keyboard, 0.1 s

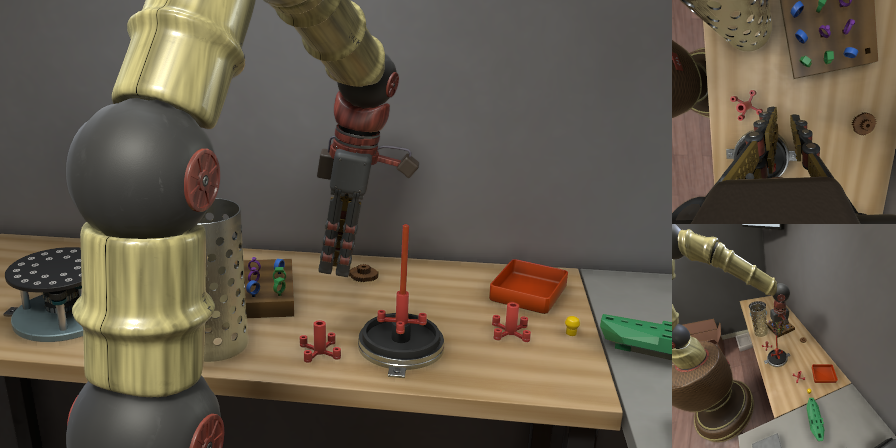R -2 490 1057, -16 99 2, 8 -1 100, 19. Base. Camera 606, 0 38 92, 100 0 0

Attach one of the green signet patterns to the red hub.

> a7 f1 w4 q4 j1
